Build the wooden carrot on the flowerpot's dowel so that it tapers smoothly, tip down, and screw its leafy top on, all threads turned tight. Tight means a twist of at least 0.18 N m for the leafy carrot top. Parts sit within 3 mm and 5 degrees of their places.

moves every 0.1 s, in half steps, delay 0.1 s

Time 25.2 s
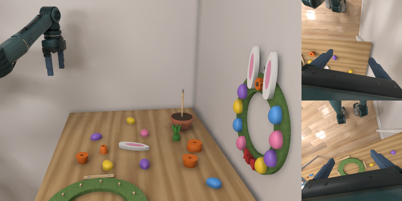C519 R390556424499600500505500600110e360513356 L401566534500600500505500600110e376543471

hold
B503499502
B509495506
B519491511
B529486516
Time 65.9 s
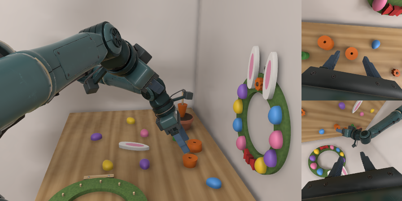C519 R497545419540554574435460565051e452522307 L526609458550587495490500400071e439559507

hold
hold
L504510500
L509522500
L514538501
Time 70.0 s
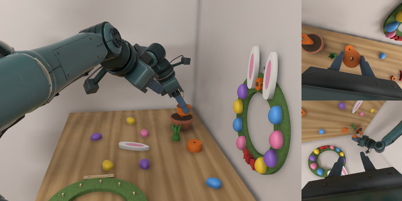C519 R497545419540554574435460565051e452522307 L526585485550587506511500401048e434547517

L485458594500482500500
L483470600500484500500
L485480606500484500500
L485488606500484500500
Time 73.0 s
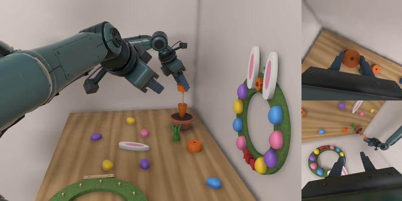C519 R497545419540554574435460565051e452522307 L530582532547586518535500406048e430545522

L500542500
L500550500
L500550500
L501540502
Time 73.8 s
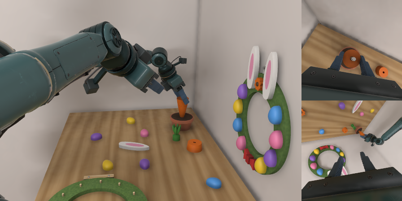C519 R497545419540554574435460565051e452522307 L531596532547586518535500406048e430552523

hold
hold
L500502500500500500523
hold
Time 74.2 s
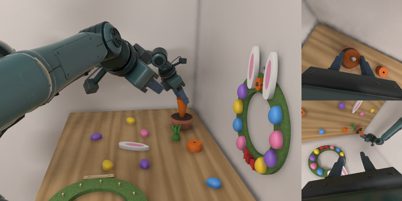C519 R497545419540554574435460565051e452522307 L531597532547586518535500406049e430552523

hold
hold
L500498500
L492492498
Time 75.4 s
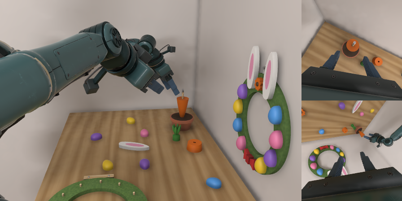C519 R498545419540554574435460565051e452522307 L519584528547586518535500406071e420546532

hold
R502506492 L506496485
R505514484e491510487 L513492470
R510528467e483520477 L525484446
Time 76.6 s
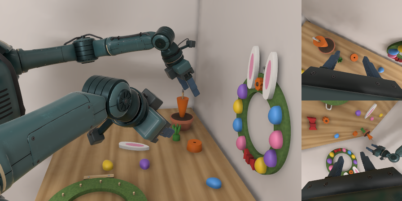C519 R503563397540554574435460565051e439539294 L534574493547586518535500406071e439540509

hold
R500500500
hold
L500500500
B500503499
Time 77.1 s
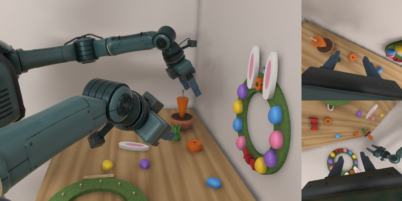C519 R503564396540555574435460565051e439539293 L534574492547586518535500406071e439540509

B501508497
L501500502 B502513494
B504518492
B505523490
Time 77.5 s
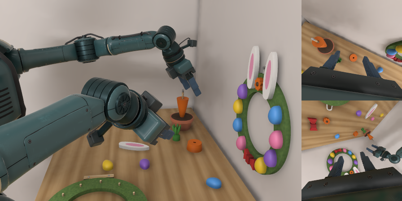C519 R502564398541555573435460565051e437539296 L534574494547586517534500406071e440540511

B505527489
B506530487
B507533486
B507535485
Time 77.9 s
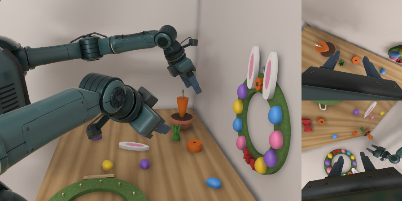C519 R501563405543555572438460567051e432539305 L536573500548586516531500405071e442540520

B507536485
B508537484
B508537484
B507535485
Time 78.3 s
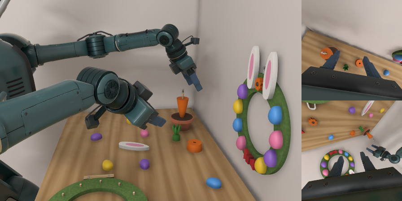C519 R499563415546555570441460570051e426539318 L538573508549586514526500404071e446540533

B506533486
B506530487
B506527488
B505522490
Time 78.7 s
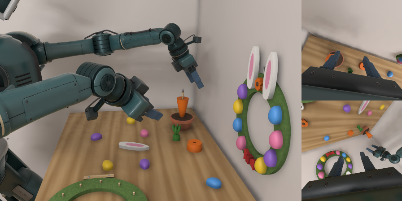C519 R498563425549555568444460573051e421539331 L541573516549586511522500402071e449540544

B503518492
B502513495
B501508497
hold
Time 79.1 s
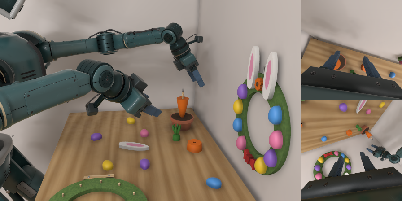C519 R497563430551555566446461574051e418539339 L543574520549586510520500402071e452540551

hold
hold
hold
R507508510504510507527
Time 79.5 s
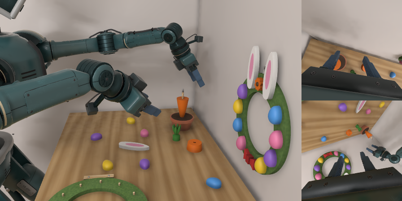C519 R497564430551555566446460574051e418539339 L543574520549586510520500402071e452540551

R517516518510522515500
R526526531515536524500
R532534537519544531500
R534540543521552534500e569484535
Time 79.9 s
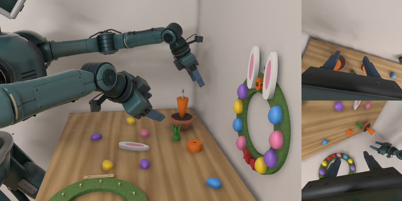C519 R501567434555556562462451578075e423536341 L543574520549586510520500402071e452540551

R538544545525558539500e582510547
R541546551529562541500e588518557
R544552556531568545500e594514572
R546554559531574549500e593506588
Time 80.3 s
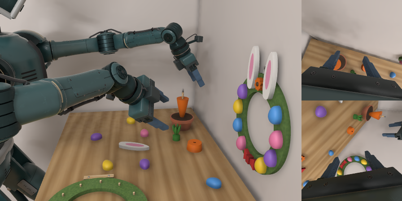C519 R509576444561563548511434574078e440536351 L543574520550586510520500402071e452540551

R546558564533578553500
R546560564534578550500
R544560565534578550500
R542560566533578553500
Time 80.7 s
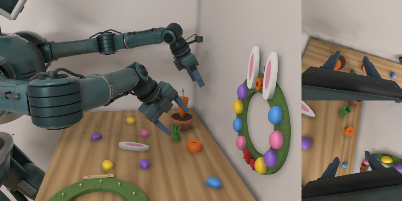C519 R519589457557577530568436536078e459539371 L543574520549586510520500402071e452540551

R541558567533576553500
R541558567534576550500
R540558565533574548500
R536554562529570546500
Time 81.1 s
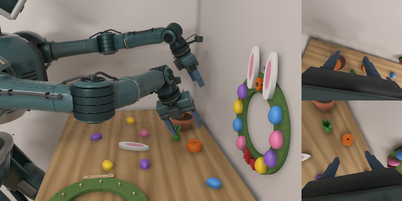C519 R528601472539589522591467476078e469547394 L543574520549586510520500402071e452540551

R529542550524556537500
R520526532517536523500
R512512514508520511500
R506504506
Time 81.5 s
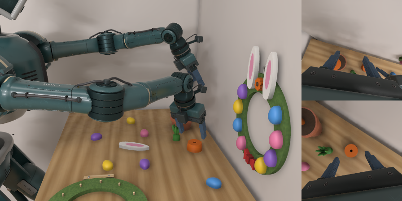C519 R534611483522594526577499436078e471554414 L543574520549586510520500402071e452540551

hold
hold
hold
hold
R502498499
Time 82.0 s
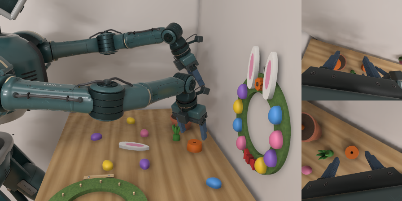C519 R534611484522594526576500435078e471554414 L543574520549586510520500402071e452540551

R503496496
hold
hold
hold
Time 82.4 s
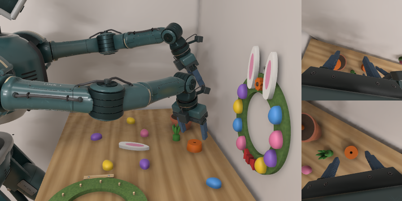C519 R534611483522594526576500435078e471554414 L543574520549586510520500402071e452540551

R501508502
R502516504
R502532508
R504542512
R502546512
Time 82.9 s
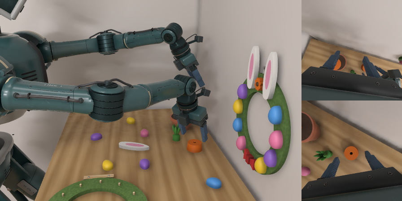C519 R535615484522594526576500435078e470557417 L543574520549586510520500402071e452540551

R502544508
R503536505
R504528503
R502518504
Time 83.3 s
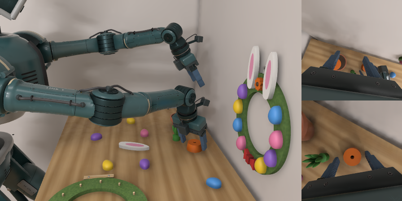C519 R535623486522594526576500435078e470560420 L543574520549586510520500402071e452540551

R501512502
hold
hold
hold
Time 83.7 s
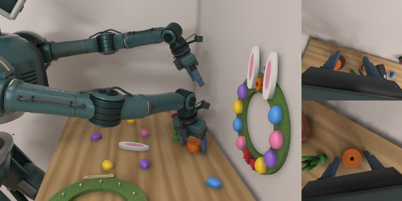C519 R536625486522594526576500435078e469561421 L543573520550586510520500402071e452540551

R500504500500500500497
hold
hold
R502504499499500498497
hold
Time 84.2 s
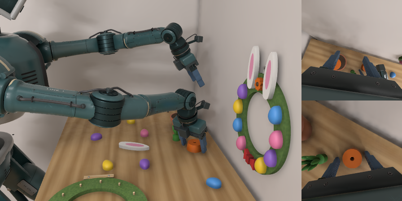C519 R536625486522594526576501435075e469562421 L543574520549586510520500402071e452540551

R502504499500500500497
hold
R503504496499500498497
hold
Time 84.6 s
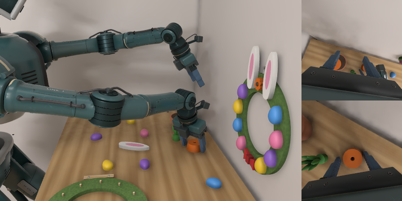C519 R535625487522594527576501435067e469562421 L543573520549586510520500402071e452540551

R503504496500502500497
hold
R503504496498500501497
hold
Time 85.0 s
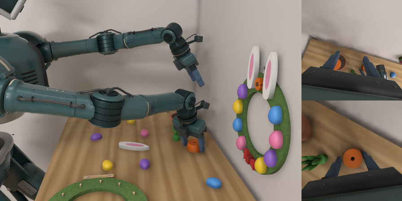C519 R536625486522594527576501435061e469562421 L543573520549586510520500402071e452540551

R502504499500500500497
hold
R500504500499500498497
hold
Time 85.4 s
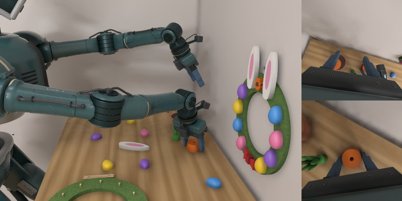C519 R536625486522594527576501435057e469562421 L543573520550586510520500402071e452540551

R501504497498500501497
hold
hold
R502498499 L498500496498498501507
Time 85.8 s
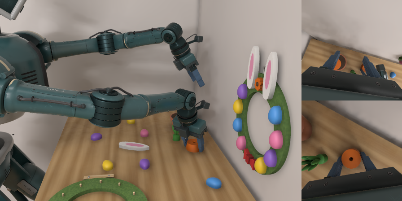C519 R536625486522594526576500435054e469562421 L543574520549586510520500402071e452540551

R501488497 L495496491493496504500
R499464498502500499500 L490490481486492508500
R498440496504502500500 L481484469478486514500
R492426493518504504500 L474478457469480519500
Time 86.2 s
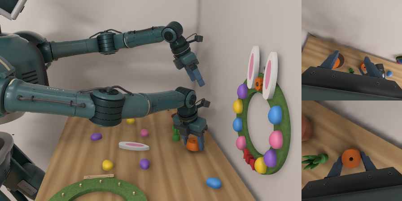C519 R535620486522594527576501435054e470558418 L541572517545589506524494403078e453539549

R485422485534508509500 L469474446462476523500
R480422475548512513500 L465470439457474526500
R475420470559514516500 L463466436455472526500
R472420470563516516500 L464466438455472526500
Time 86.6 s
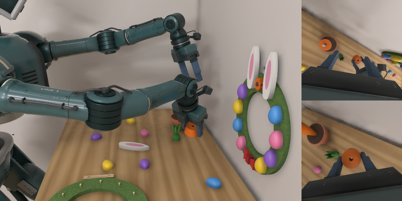C519 R532604482519585550570524433054e469558397 L535566506530594486544473414078e454538544

R473418467563516516500 L464466438453472527500
R474416464563516516500 L465464435453472527500
R474416464563514516500 L466462437455472526500e500506504
R475418466563514516500 L466462437455472526500e498512513
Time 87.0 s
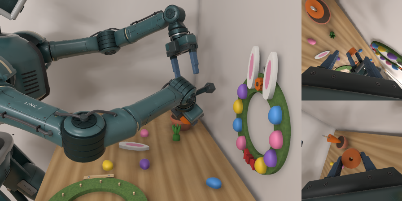C519 R527588476518560578559556443054e463564381 L528560494519591463564460435078e454538543

R476418463563514516500 L467462438455472526500
R476418460563514516500 L468462437453472527500
R478414460563516516500 L469460439453472527500
R479418461560514515500 L473464446459476525500
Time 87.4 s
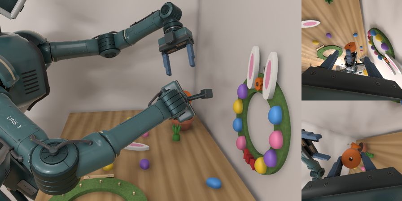C519 R521568467524516596544586474054e449575366 L520550478512575435585458469078e454544546

R479420461558514514500 L477468453464480522500
R482436467547512511500 L483476464473484517500
R488456477533508507500 L488484477483488511500
R493476488521504505500 L493492488491494505500
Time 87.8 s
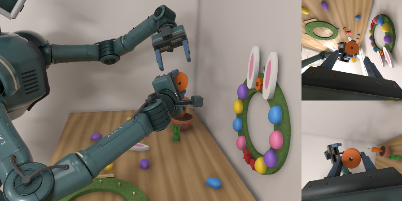C519 R517554459533485593535594502054e442582363 L516544470513560421593466489078e453549547

R497492495
L502500499498500501500
R501500502
R501500502 L500500500
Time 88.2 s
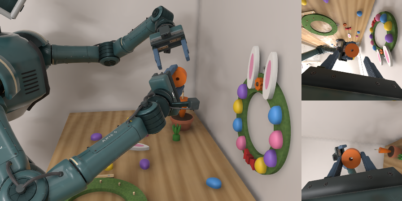C519 R516550457535478591533594510054e440584363 L515543468514557419594468493078e453551548

L501502497
L500506491
L503512480502500499500
L505518468
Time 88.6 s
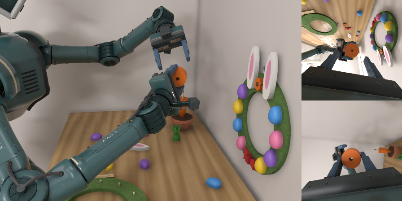C519 R517550458535478591533594510054e440584363 L515544467514557419594468493078e454551546

L508522459
L508526459
L506524465
L505522472
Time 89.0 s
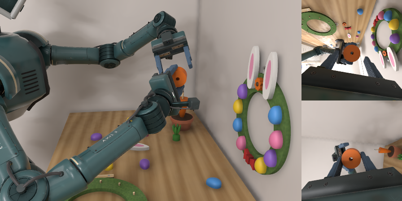C519 R517550457535478591533594510054e440584363 L516548460514557419594467493078e455552542

L504516478
L503510485
L502506492
L501502497
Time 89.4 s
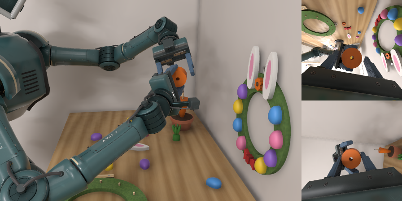C519 R517550458535478591533594510054e440584363 L517552455514557419594467493078e455554538

hold
L500498500500500500495
L500500500
L500500500500500500495
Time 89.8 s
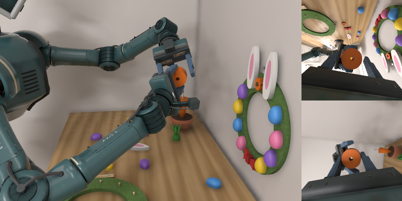C519 R517550458535478591533594510054e440584363 L517552454514557419594467493073e455554538

hold
L500500500500500500495
hold
L500500500500500500495
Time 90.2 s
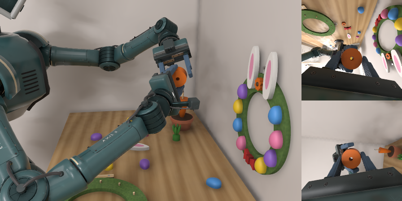C519 R517550458535478591533594510054e440584363 L517552454514557419594467493063e455554538

hold
L500500500500500500495
hold
L500500500500500500495
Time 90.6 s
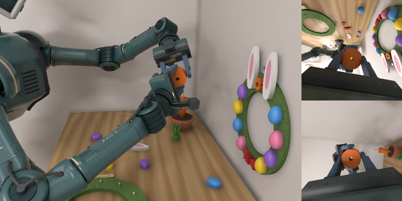C519 R517550458535478591533594510054e440584363 L517552454514557419594468493055e455554538

hold
hold
hold
R500500500500500500524
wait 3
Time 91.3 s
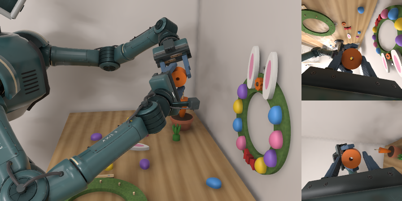C519 R517550458535478591533594510069e440584363 L517552454514557419594468493055e455554538

hold
hold
L499498507
R499500498 L501498518
R498502496 L500500534506500499500e496492522
